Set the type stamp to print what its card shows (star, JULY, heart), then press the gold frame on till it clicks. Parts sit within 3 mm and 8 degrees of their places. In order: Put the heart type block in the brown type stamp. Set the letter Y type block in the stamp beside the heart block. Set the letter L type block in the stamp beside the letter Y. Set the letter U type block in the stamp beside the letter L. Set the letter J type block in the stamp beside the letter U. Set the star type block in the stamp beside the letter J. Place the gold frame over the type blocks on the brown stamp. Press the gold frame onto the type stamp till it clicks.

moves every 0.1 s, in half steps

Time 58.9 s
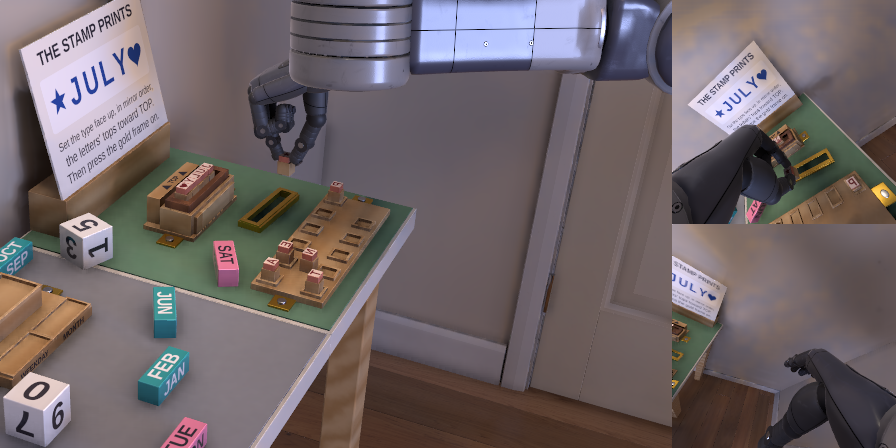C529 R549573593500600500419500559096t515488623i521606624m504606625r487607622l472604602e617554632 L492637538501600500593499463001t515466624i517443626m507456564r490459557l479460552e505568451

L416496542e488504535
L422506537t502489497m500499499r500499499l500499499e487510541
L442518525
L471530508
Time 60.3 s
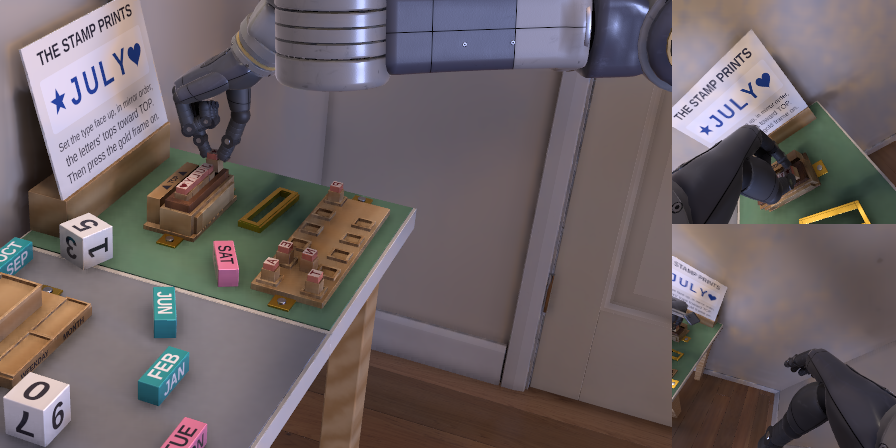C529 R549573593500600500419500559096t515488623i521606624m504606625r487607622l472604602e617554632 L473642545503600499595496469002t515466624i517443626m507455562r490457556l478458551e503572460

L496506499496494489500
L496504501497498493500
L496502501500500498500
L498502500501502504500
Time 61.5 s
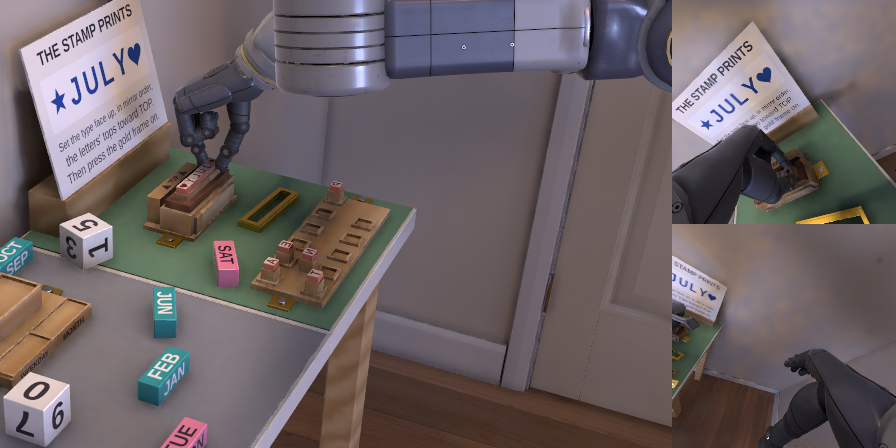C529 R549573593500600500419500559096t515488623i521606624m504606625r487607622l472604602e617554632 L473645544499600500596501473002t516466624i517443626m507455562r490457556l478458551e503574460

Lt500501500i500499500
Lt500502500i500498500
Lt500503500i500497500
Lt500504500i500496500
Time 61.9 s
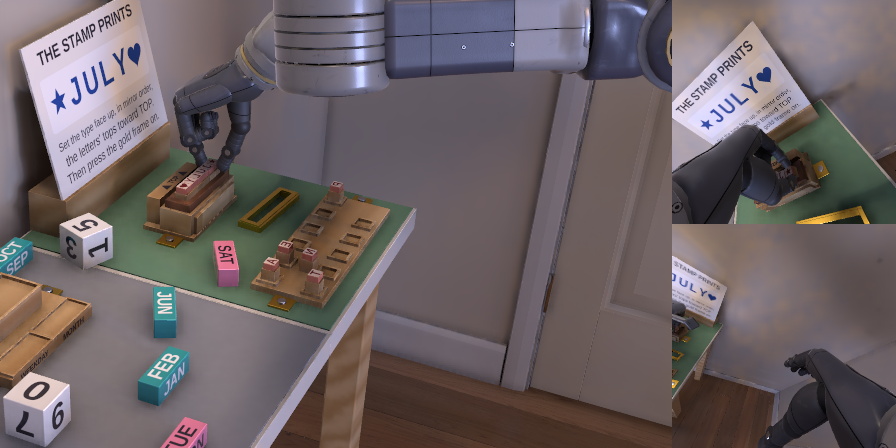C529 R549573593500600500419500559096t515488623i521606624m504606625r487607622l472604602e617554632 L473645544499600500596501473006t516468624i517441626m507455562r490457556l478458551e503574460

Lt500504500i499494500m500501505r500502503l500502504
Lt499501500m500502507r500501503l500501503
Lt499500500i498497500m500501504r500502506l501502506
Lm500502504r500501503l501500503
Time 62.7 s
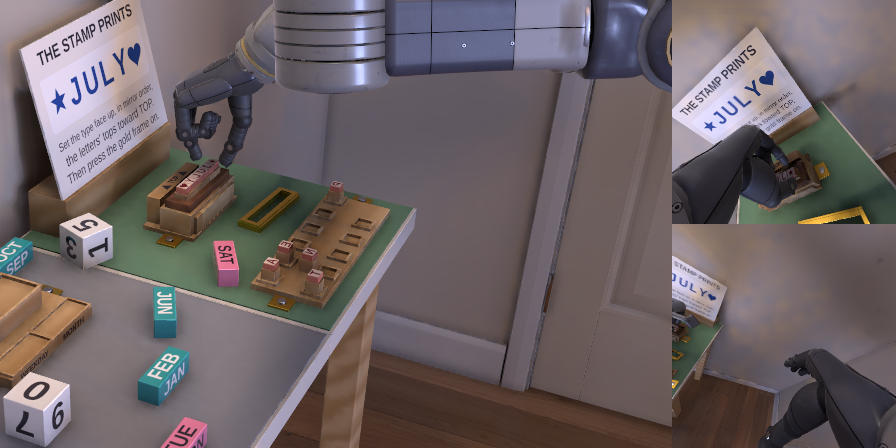C529 R549573593500600500419500559096t515488623i521606624m504606625r487607622l472604602e617554632 L473642545499600500596501473010t515471624i515435626m507458572r490459563l478460558e503573460

L529468494r500500502l500500501
L529474494r500500502
L524486496m500499501
L514494497r500501501l501501501
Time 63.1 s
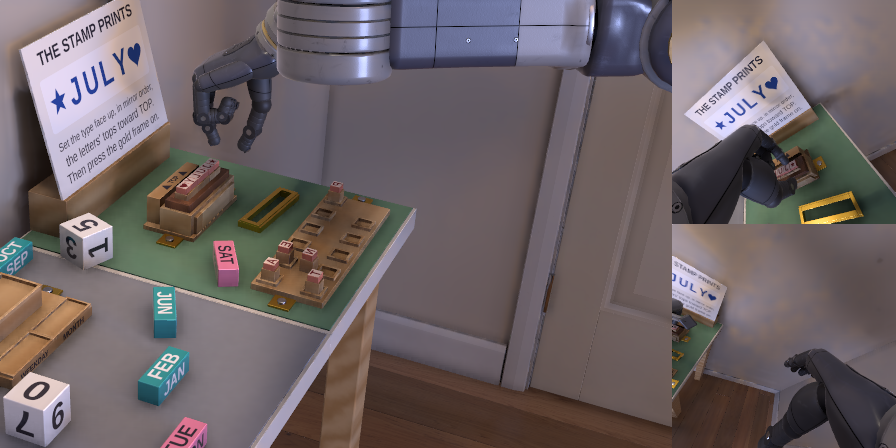C529 R549573593500600500419500559096t515488623i521606624m504606625r487607622l472604602e617554632 L478637543499600500596501473010t515471624i515435626m506457573r490459565l478460559e503570458

Lr500501501
L502498500
hold
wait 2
L502498502e499494504
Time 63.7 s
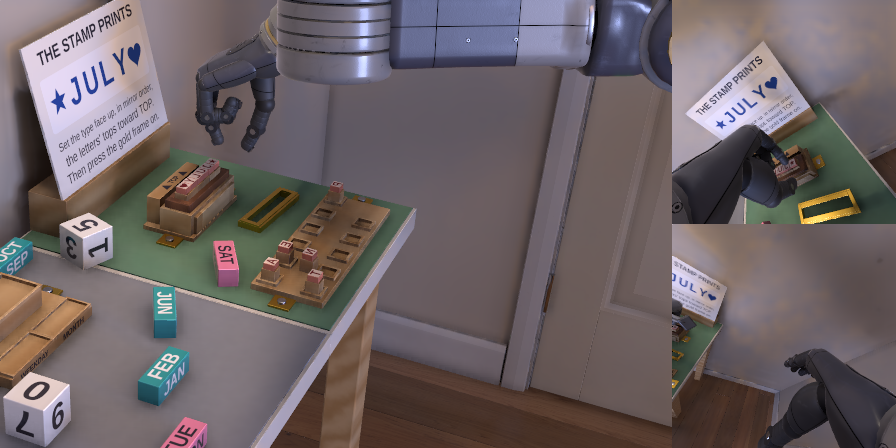C529 R549573593500600500419500559096t515488623i521606624m504606625r487607622l472604602e617554632 L479637543499600500596501473011t515471624i515435626m506456574r490460566l479461560e503570458

hold
hold
hold
L517498495500506500500t500495500i501507500
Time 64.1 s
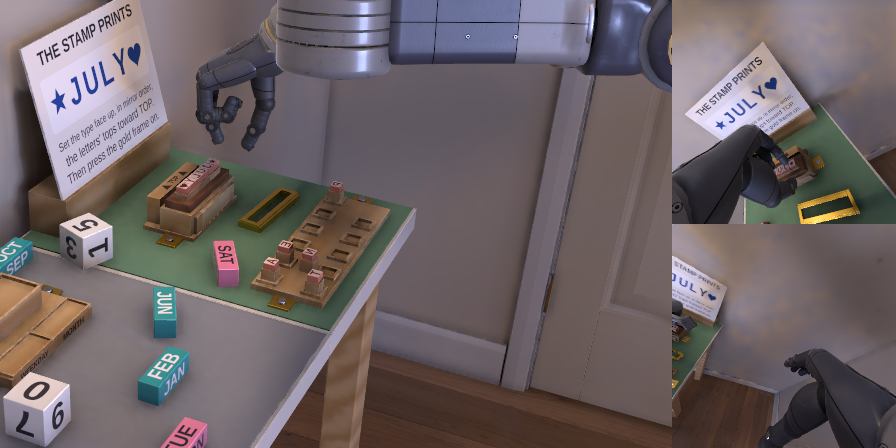C529 R549573593500600500419500559096t515488623i521606624m504606625r487607622l472604602e617554632 L479637544499600500596501473011t515471624i515435626m506456574r490460566l479461560e503569458

L532500488500512500500
L549502480500518500500t500495500i501508499
L556510475500522498500t500495500i501508499e511500463
L547528481500518498500t500496500e507506474
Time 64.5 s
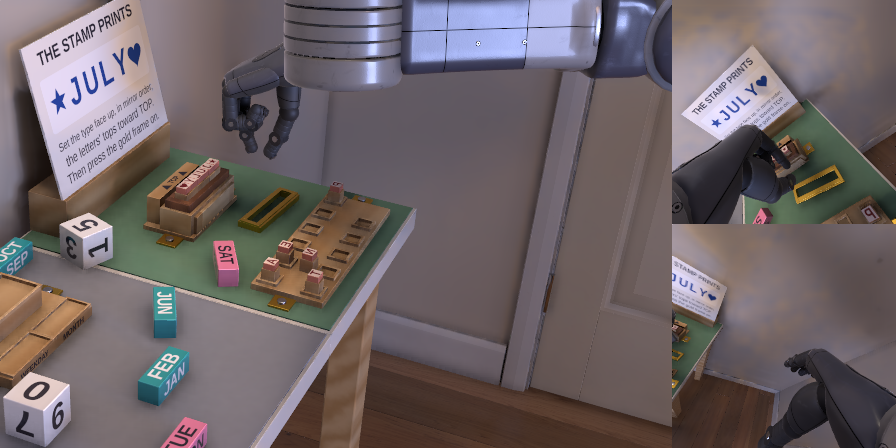C529 R549573593500600500419500559096t515488623i521606624m504606625r487607622l472604602e617554632 L488638540500600500592500461000t515465624i516444625m506456574r490460566l479461560e505569452

L532544488500512500500t500496500i501505500e506524489
L517544495t500495500i500503500e502530498
L506532499t500495500e500522500
L502516500t500495500e499510504
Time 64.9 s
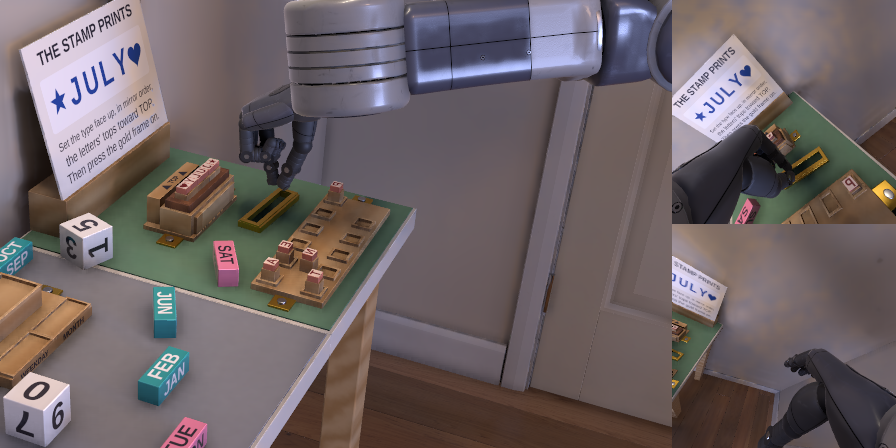C529 R549573593500600500419500559096t515488623i521606624m504606625r487607622l472604602e617554632 L492647538500600500590500456000t515461625i516448626m506456574r490460566l479461560e506574451

L502504500500500500500t500495498i501506498
Lt500495498m500500497r500499498l500500498
Lr500500497l500500497
Lm500500497
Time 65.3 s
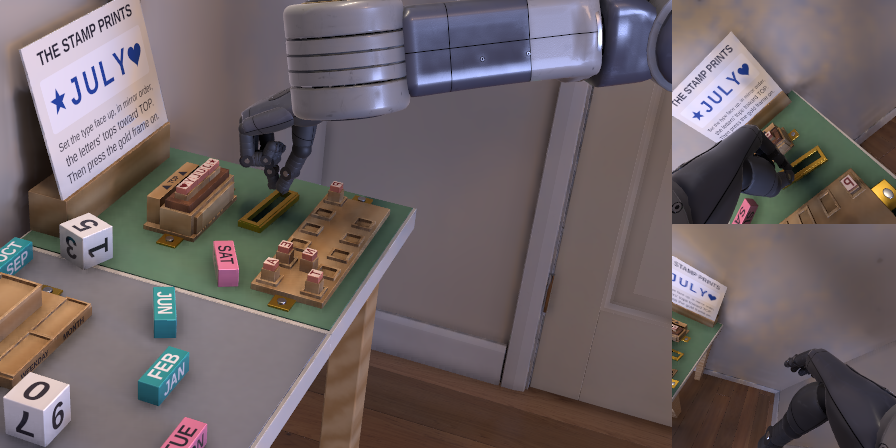C529 R549573593500600500419500559096t515488623i521606624m504606625r487607622l472604602e617554632 L493647539500600500590500456000t515460624i517449625m506456572r490460564l479461558e506575451

Lm500500497r500500497l500499498
Ll500499498
hold
L502500500m500500499r500499499
L503510506t500496498
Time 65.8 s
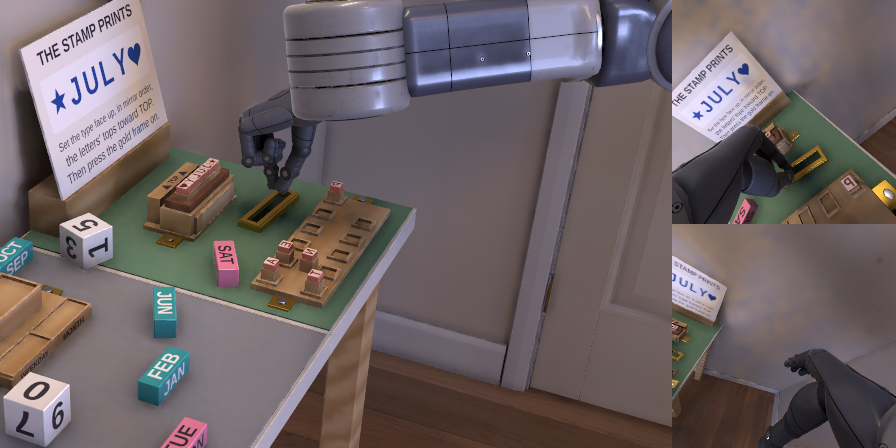C529 R549573593500600500419500559096t515488623i521606624m504606625r487607622l472604602e617554632 L492648539500600500590500456000t515460624i517449625m506456569r490459561l478460555e506575451

L504522511
L504526509500502500500i501504499
L503524506
L502518502500500500500
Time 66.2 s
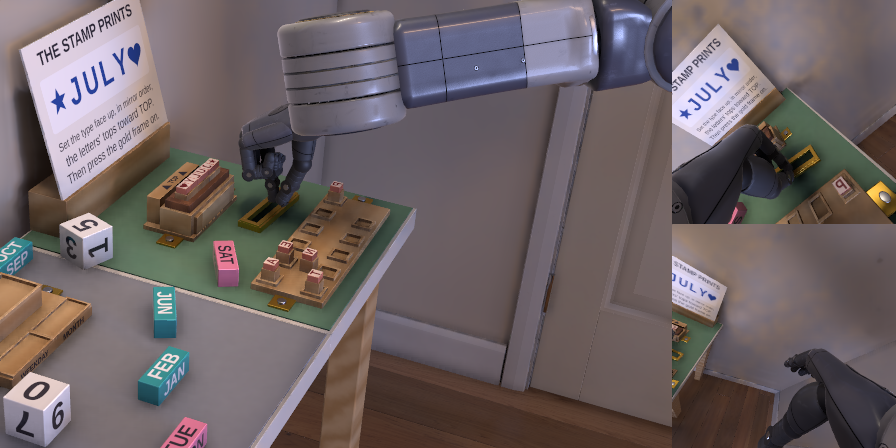C529 R549573593500600500419500559096t515488623i521606624m504606625r487607622l472604602e617554632 L493653541500600500589500455000t515460624i517449626m506456568r490459561l478460555e505579453

L502512500
L502506500
hold
Lt500496499
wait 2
L502500500
L502500502i501503499
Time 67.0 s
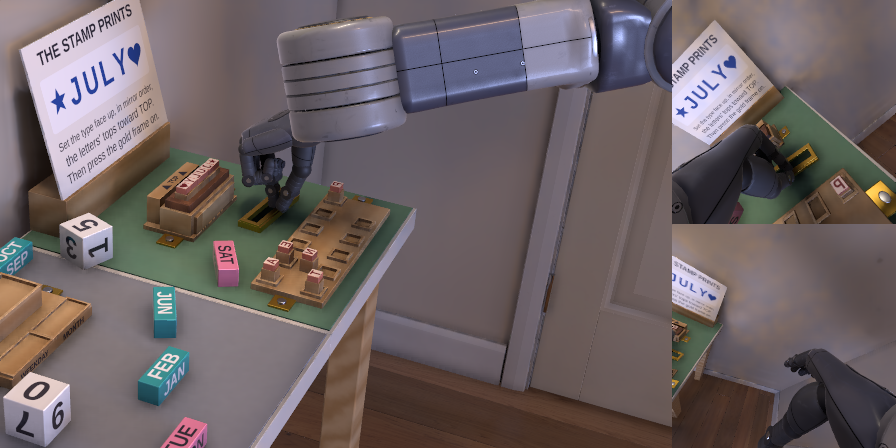C529 R549573593500600500419500559096t515488623i521606624m504606625r487607622l472604602e617554632 L493655541500600500589500455000t515461624i517449625m506456568r490459561l478460555e505580453

L504500511500498500500e495500515
L508500523500494500500t501492497i501507497e491506530
L510500531500492500500t501489496i501508496m500500498r499499498l500499498e490508543
L510500533500494500500t501491497i500506498
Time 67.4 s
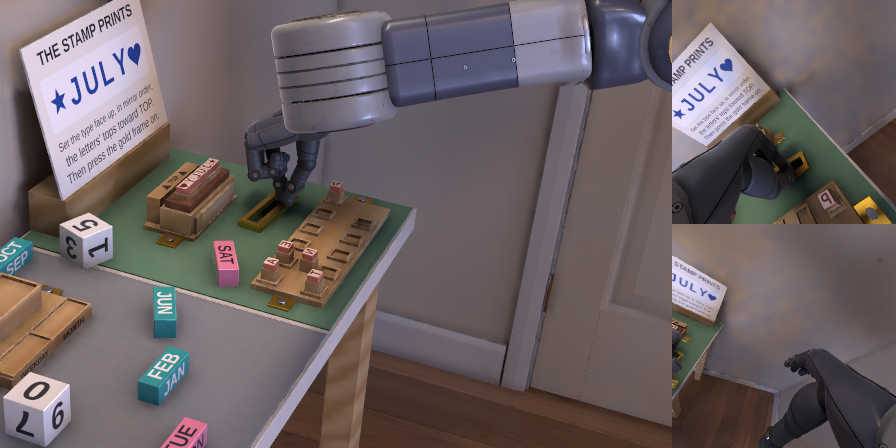C529 R549573593500600500419500559096t515488623i521606624m504606625r487607622l472604602e617554632 L494655546500600500591500459000t514461624i518452624m506456567r490458560l478460554e504581459

L510500533500494500500t502489497i501506498m500500498
L510500533500492500500r500500499
L510500531500492500500t502488497i501508497m500500499r500500499
L509500525t502489497m500500499l500500499
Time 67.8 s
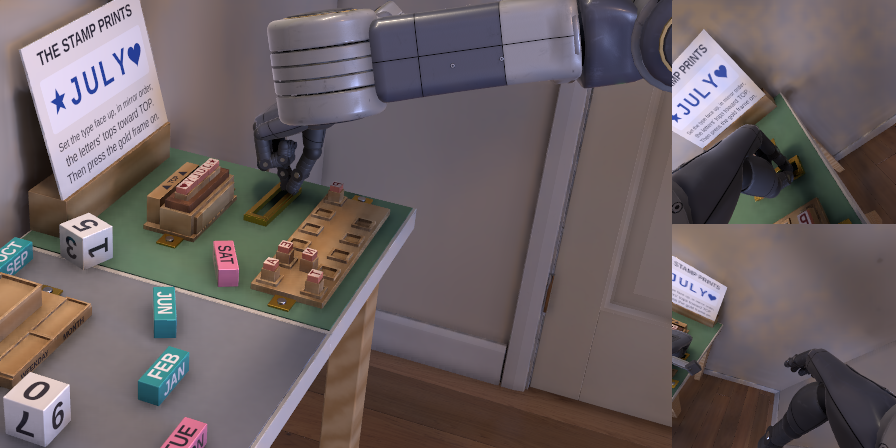C529 R549573593500600500419500559096t515488623i521606624m504606625r487607622l472604602e617554632 L496655553501600500593499464000t513460624i517450625m506456566r490458558l478459553e502583468

L505494513500498500500t502491498i500508497
L503484504l501500500
L502464500i501507497m500500501r500500501e496478501
L502446498t501496498i500502499m500500502r500500502l501501502e495466497
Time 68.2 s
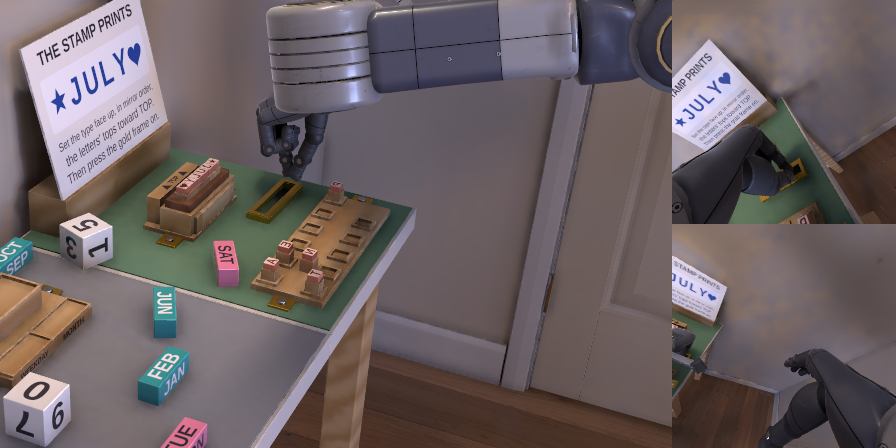C529 R549573593500600500419500559096t515488623i521606624m504606625r487607622l472604602e617554632 L496649554501600500593499464000t514459625i517449625m506456566r490458559l479459553e502582470

L500444498t501496498i501503499m500500503r500501502e497472496
L502456500e498478498
L502476500r500500501
hold
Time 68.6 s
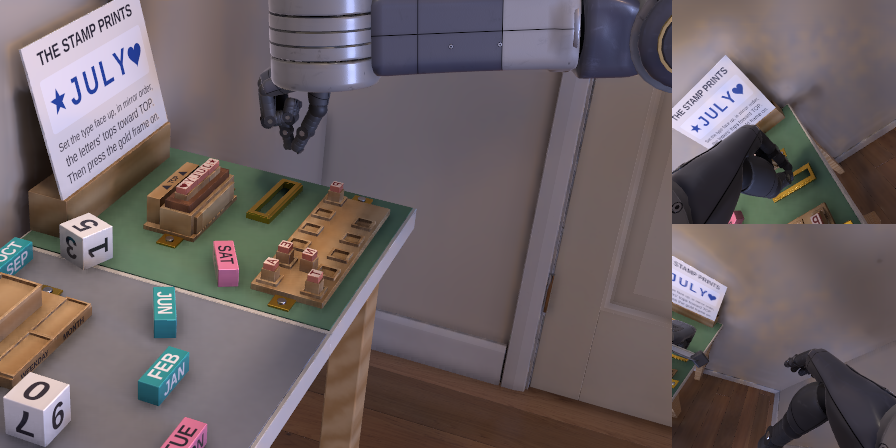C529 R549573593500600500419500559096t515488623i521606624m504606625r487607622l472604602e617554632 L496642554501600500593499464000t514460624i517449626m506456568r490459561l479460555e501576469

hold
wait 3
Lt501502500i500495501
Lt500517503i498481503m500500502r500500501
Lt499536503i498460502m500501504r500500502l500500502
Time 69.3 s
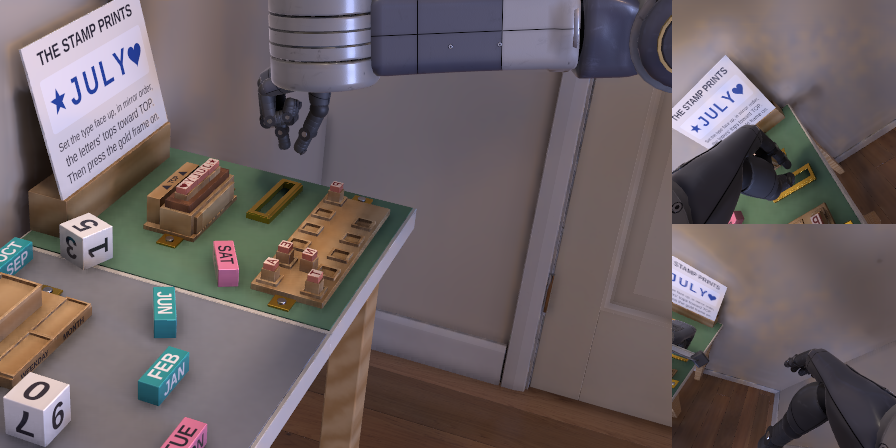C529 R549573593500600500419500559096t515488623i521606624m504606625r487607622l472604602e617554632 L496642554501600500593499464000t514463625i517443627m506456569r490459561l479460555e501576469

Lt501544500i499452497m500500505r500502503
Lt502534497i500465495m500500502r500501505
Lt501522495i500482495m500500502r500501503l500500502
hold
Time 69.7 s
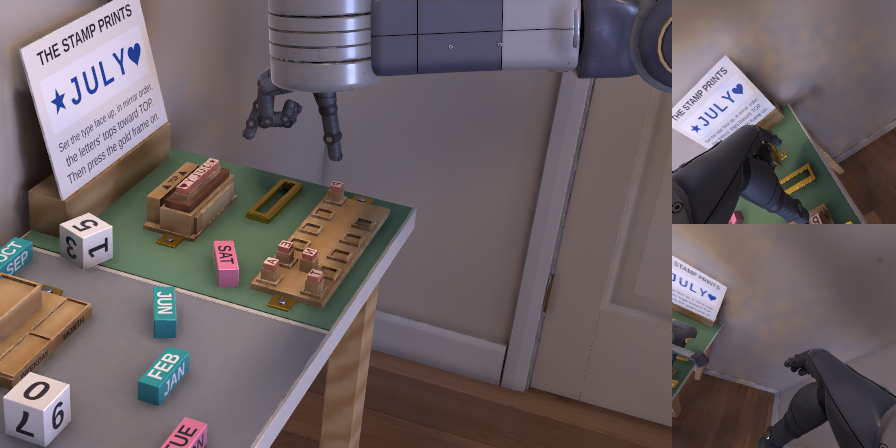C529 R549573593500600500419500559096t515488623i521606624m504606625r487607622l472604602e617554632 L496642554501600500593499464069t515509624i515395624m506457573r490460566l478460557e501576469

Lr500500501l500500502
Lt500501500m500500501
Lt500498501i500502501l501501501
L498500490t500485502i499516502l501501501
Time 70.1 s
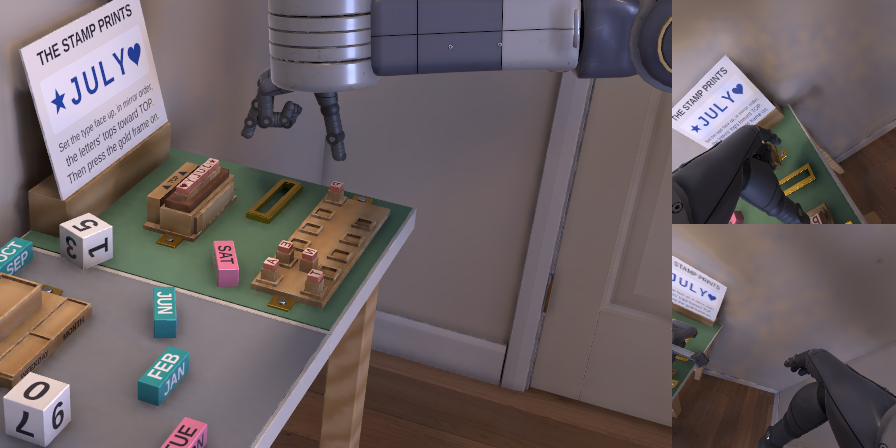C529 R549573593500600500419500559096t515488623i521606624m504606625r487607622l472604602e617554632 L496642554501600500593499464072t515512623i515394623m506457574r490460566l478460559e501576469

L492500479t500484501i499519497
L486506470500502502500i500515495
L485512466t500493496i501512485
L488520470502502500500t501491490i502511486
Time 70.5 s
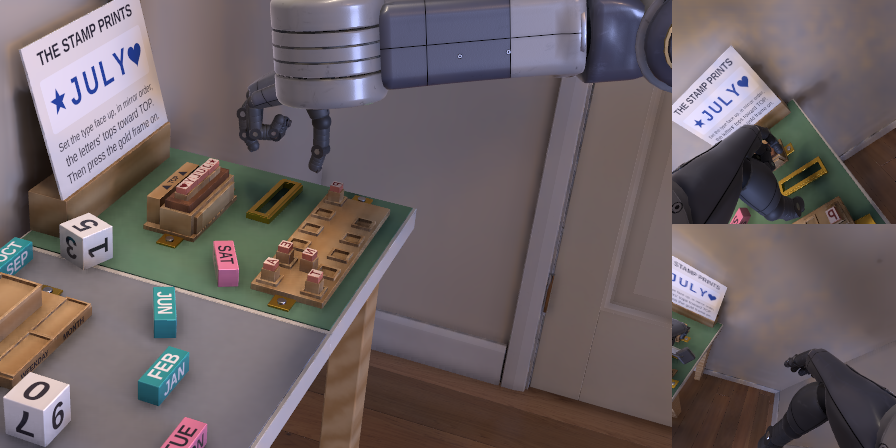C529 R549573593500600500419500559096t515488623i521606624m504606625r487607622l472604602e617554632 L493644547500600500593500463042t515494623i515419615m506457574r490460566l479461560e502577462

L492526479t501489483i501510489e506508478
L495530487t501491486i501505496e503506493
L499528494t500490491i500504499e502514500
L502520498t499500501i500502500r500500499
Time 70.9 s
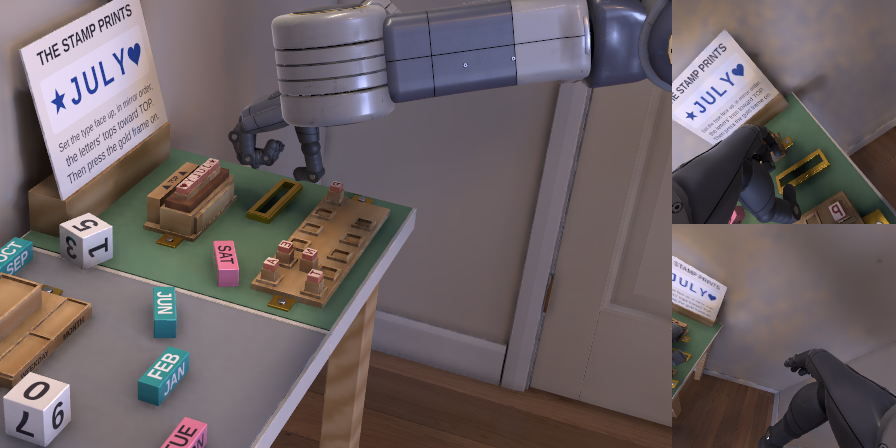C529 R549573593500600500419500559096t515488623i521606624m504606625r487607622l472604602e617554632 L492650545500600501593500463025t516481607i516427607m506457574r490460566l479461560e504579459

Lt500497499i501506499m500500498r500499498l500499498
Lt500500499i500501500m500499500r500499500l500499500
Lt500497497i500502499m500500499r500500499
L502500500t501497499i500499501m500500501r500500501l500501501
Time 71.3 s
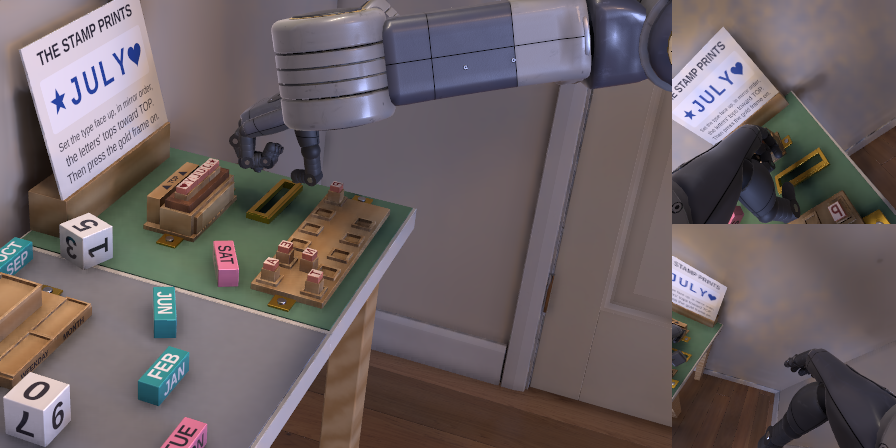C529 R549573593500600500419500559096t515488623i521606624m504606625r487607622l472604602e617554632 L492651545500600501593500463022t516480606i517430607m506456574r490460566l479460559e504580459

Lt500499500i500501500
Lt500497499i500504499m500500498r500500498l500500498
Lt500499500i500499500m500500501r499500500l501500500
Lm500500501r500500501l500500501
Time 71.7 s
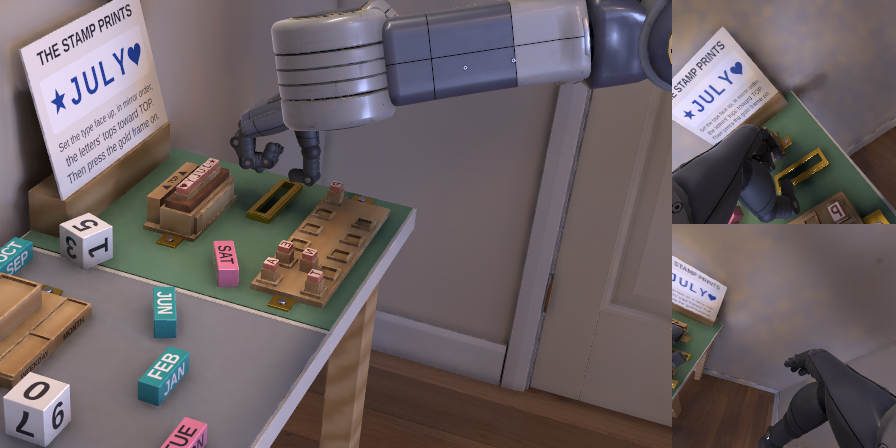C529 R549573593500600500419500559096t515488623i521606624m504606625r487607622l472604602e617554632 L492651545500600501593500463019t516477606i517431607m506457574r490460565l479461559e504580459

L503502504498502500500
L502506512498504500500
L503516514
L503526507
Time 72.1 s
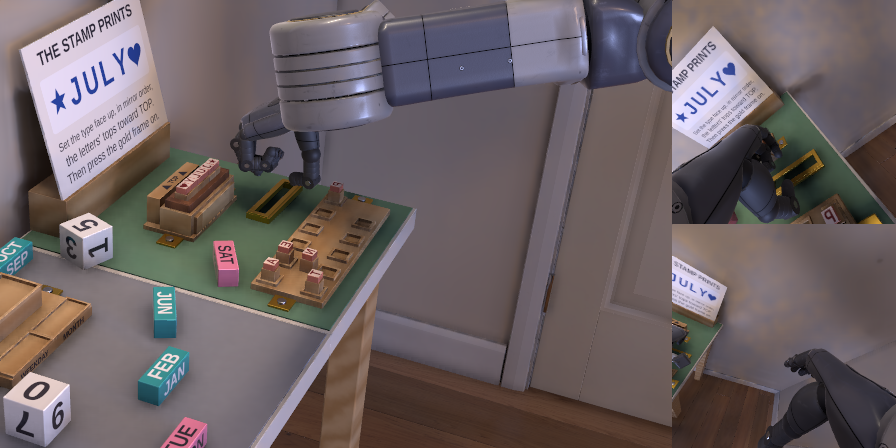C529 R549573593500600500419500559096t515488623i521606624m504606625r487607622l472604602e617554632 L492654547500600500592500461020t516478606i517429607m506456575r490460567l478461560e503582461

L502530500
L502528498
L502524498e501510504
L502518500
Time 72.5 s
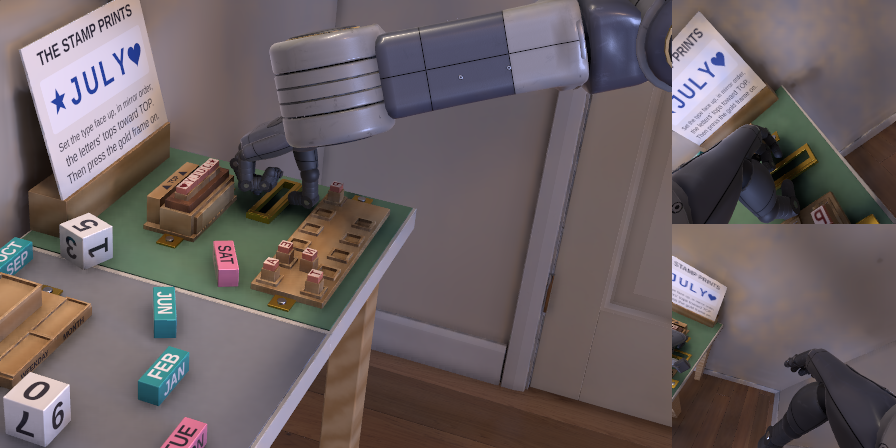C529 R549573593500600500419500559096t515488623i521606624m504606625r487607622l472604602e617554632 L492660547500600500592500461020t516478606i517429607m506456575r490460567l478461560e504585462

L500508500
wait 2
Lt500499500i500501500
Lt501495500i501505500
hold
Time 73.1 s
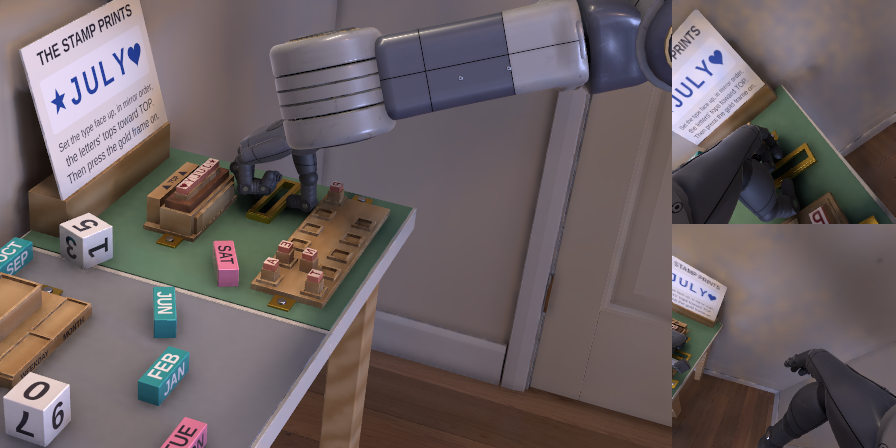C529 R549573593500600500419500559096t515488623i521606624m504606625r487607622l472604602e617554632 L492661547500600500592500461017t517475606i517431607m506456575r490460567l478461560e504586462

Li500505500
Lt500502500i499500500
Lt500500499i500502499m500500499r500500499l501500499
Lt500497498i501504498m500500497r500500497l501500497
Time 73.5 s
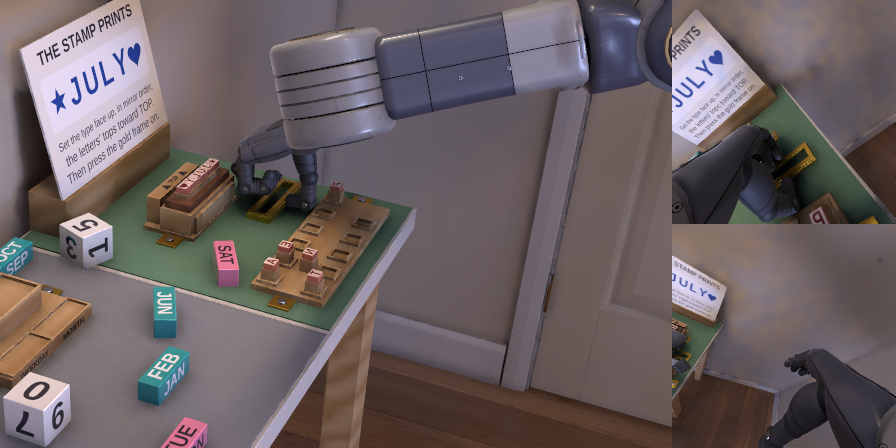C529 R549573593500600500419500559096t515488623i521606624m504606625r487607622l472604602e617554632 L492661547500600500592500461016t517475606i517433607m506456574r490460566l479461560e504586462

Lt500495498i501506498
Lm500500497r500500497l501500497
L502488500t500494498i501507498m500500497r500500497l501500497
L502470500m500500497r500500497
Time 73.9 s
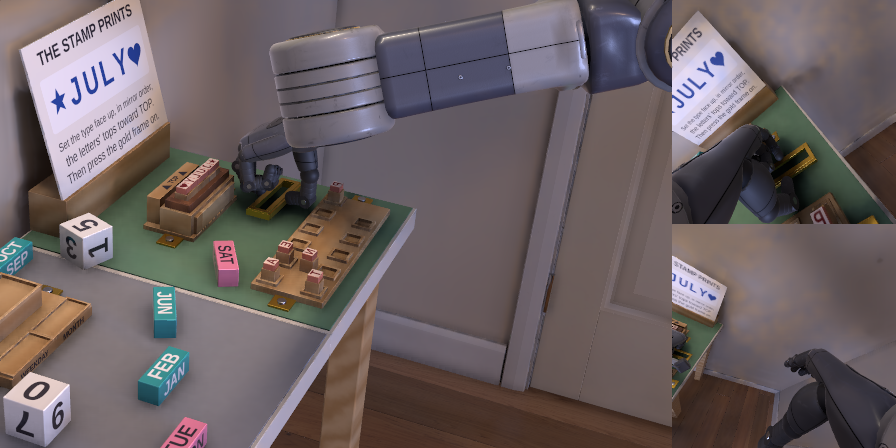C529 R549573593500600500419500559096t515488623i521606624m504606625r487607622l472604602e617554632 L492659547500600500592500461014t517474606i517433608m506456570r490460562l480461556e504585462

L502450500m500500497r500500497l500500498
L502436500m500500497r500500497l500500498e495462495
L493432493e496454491
L479436486m500500497r500499497l500499498e500458480
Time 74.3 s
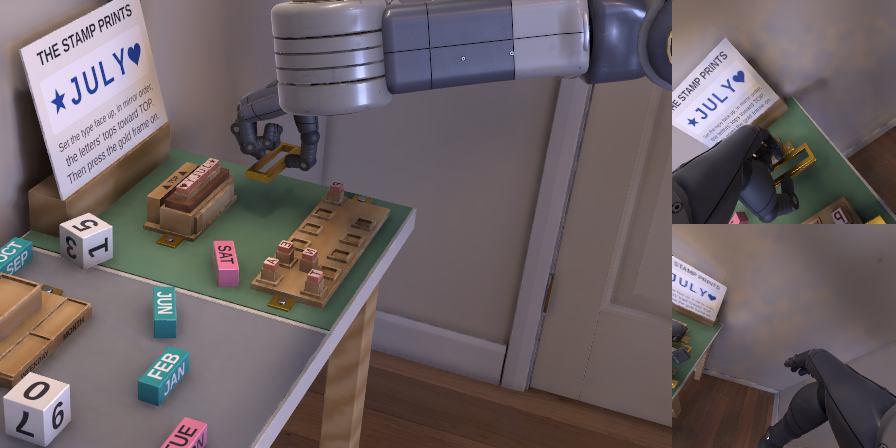C529 R549573593500600500419500559096t515488623i521606624m504606625r487607622l472604602e617554632 L490645546500600500592500461014t517474606i517433608m506456567r491460559l479461553e503578460

L461454477500498500500e505468471
L441478466m500500497
L432494462500498500500m500499498r499499499l500499499
L431500460500498500500
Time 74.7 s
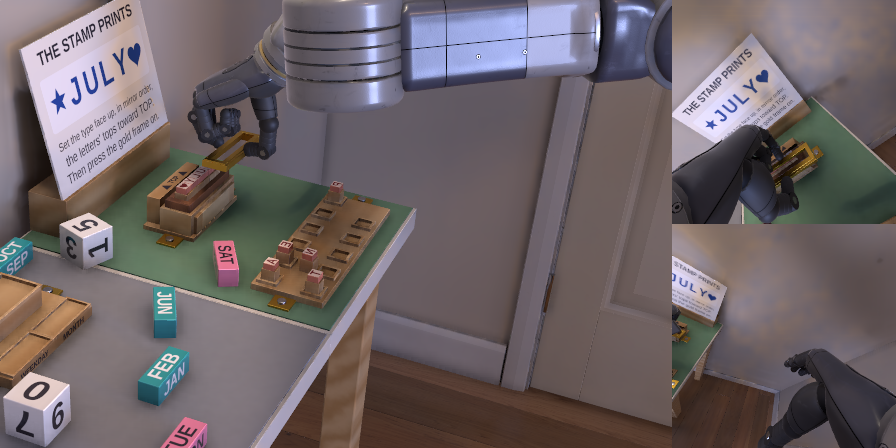C529 R549573593500600500419500559096t515488623i521606624m504606625r487607622l472604602e617554632 L477641539500600499593500462015t517474606i517433608m506456563r490459557l479459552e505573453

L447508469e508502478
L472522483500498502500m500499499r500499499l500499499e503508493
L491520494e500508500
L500508498
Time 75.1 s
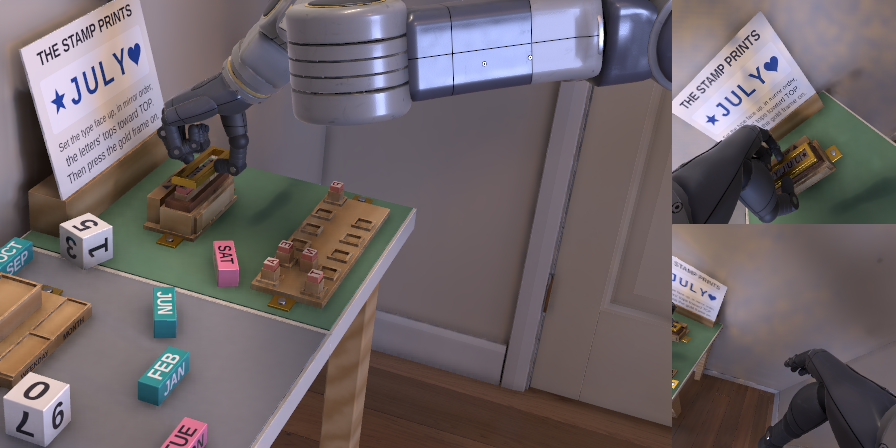C529 R549573593500600500419500559096t515488623i521606624m504606625r487607622l472604602e617554632 L471645536500600499593500463015t517474606i517433608m506455562r490458556l478458551e506575450

hold
hold
hold
L500500502503500514500
L501502504505502526500
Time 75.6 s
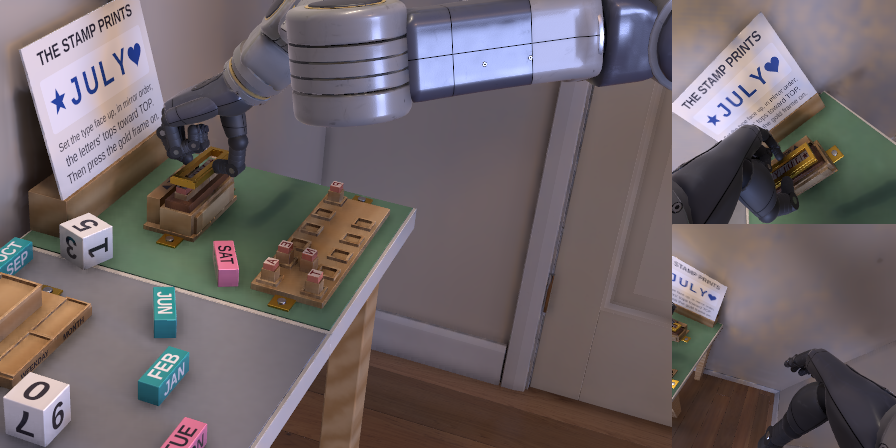C529 R549573593500600500419500559096t515488623i521606624m504606625r487607622l472604602e617554632 L471645536495600500593504464015t517474606i517433608m506455562r490458556l478458551e506575449

L505504503504502530500
L504506501499500529500
L502504498499500518500
L499502494
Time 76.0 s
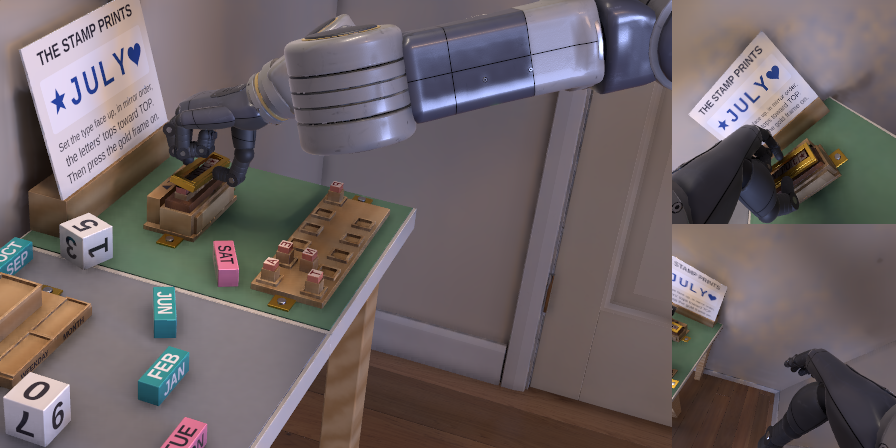C529 R549573593500600500419500559096t515488623i521606624m504606625r487607622l472604602e617554632 L470646536477597502590522463015t517474606i517433608m506455562r490458556l478458551e507581449

L500504492508500499500e507502482
L501506496515502493500
L502506500513502493500
L500504502507500497500
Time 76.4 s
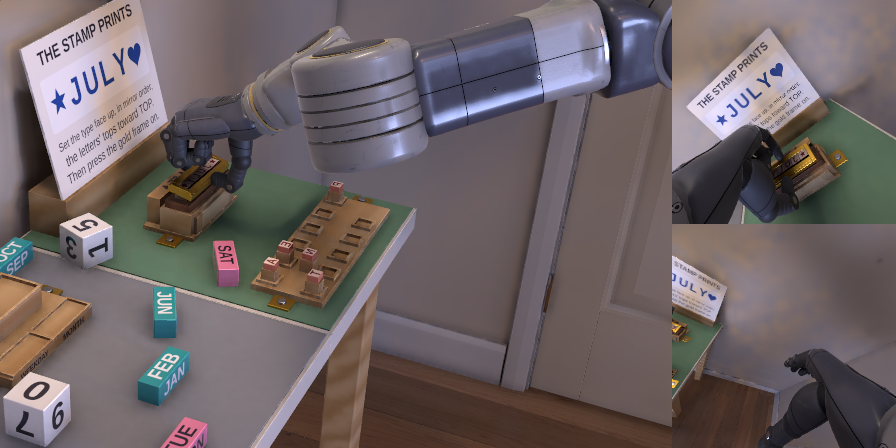C529 R549573593500600500419500559096t515488623i521606624m504606625r487607622l472604602e617554632 L470648536480598509590522464015t517474606i517433608m506455562r490458556l478458551e509582445

L499502504504500497500
L494500503499500494500
L494500501493500483500
L498502500489500474500
